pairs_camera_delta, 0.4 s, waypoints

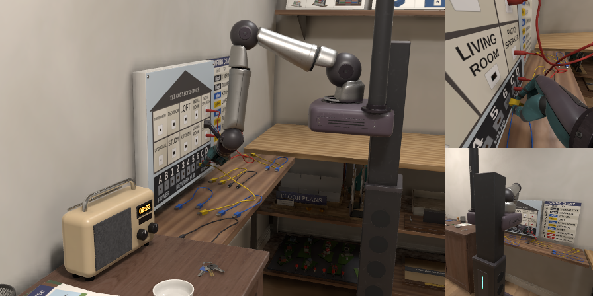R -67 60 1926, -62 65 44, 34 -29 89, 2, tips 15 34 124, 16 58 126, 7 45 63, -10 43 56, -22 42 51. Base. Camera 624, 1 -97 -24

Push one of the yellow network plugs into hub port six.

position x=-14 y=-2 z=+1 rotation rx=+0.1 ry=-0.2 rz=+0.2 grip=-2 thumb thumb_x=+5 thumb_y=+30 thumb_z=-13 index index_x=+6 index_y=-30 index_z=-15 middle middle_x=+0 middle_y=+0 middle_z=+0 ring ring_x=+0 ring_y=+0 ring_z=+0 little little_x=+0 little_y=+0 little_z=+1
